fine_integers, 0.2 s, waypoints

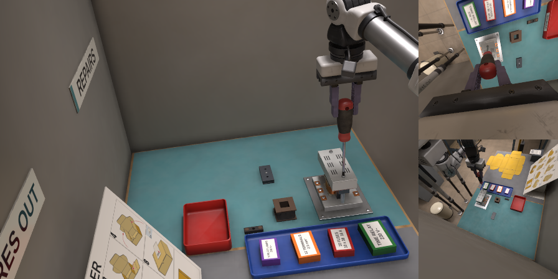R 568 -28 282, 0 0 -100, 100 -2 0, 31. Base. Camera 846 821 785, 2 -85 -53, -99 6 -13
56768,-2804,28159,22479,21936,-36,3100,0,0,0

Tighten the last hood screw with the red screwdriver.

56781,-2809,28162,22458,21953,-10,2181,-12,-3,2
